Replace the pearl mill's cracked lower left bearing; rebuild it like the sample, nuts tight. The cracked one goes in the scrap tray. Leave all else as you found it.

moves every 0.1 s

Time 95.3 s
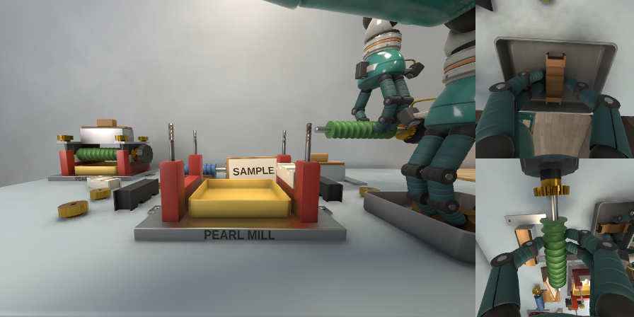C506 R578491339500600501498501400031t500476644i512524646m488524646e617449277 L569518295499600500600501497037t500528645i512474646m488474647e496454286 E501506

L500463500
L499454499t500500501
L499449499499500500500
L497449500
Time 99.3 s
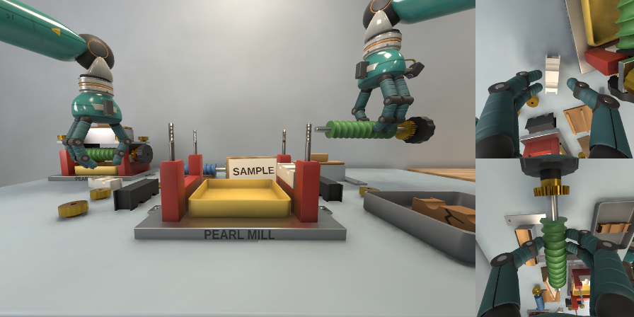C506 R578491339500600501498501400031t500476644i512524646m488524646e617449277 L424511343500600500540500591038t500528646i512473646m488473647e385449279 E501506

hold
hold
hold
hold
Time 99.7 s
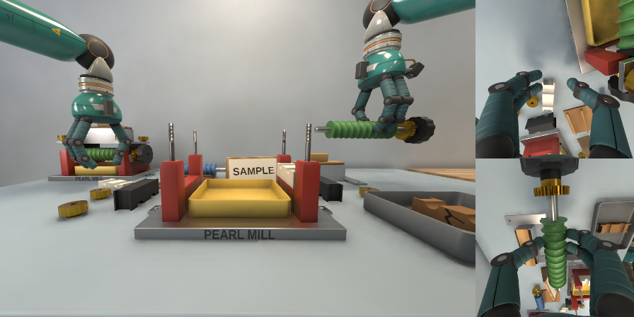C506 R578491339500600501498501400031t500476644i512524646m488524646e617449277 L424511343500600500541500591038t500528646i512473646m488473647e385449279 E501506

hold
L503500497500501500500e501495499
L506500494e500495498
L507499493
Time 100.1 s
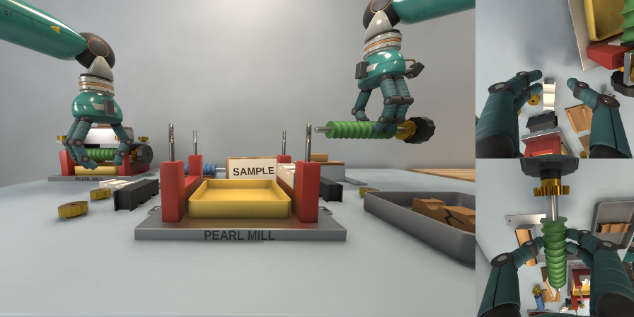C506 R578491339500600501498501400031t500476644i512524646m488524646e617449277 L425511342500600500541500591038t500528646i512473646m488473647e385448279 E501506

L506500494500501501500
L504500496
L503499498
hold
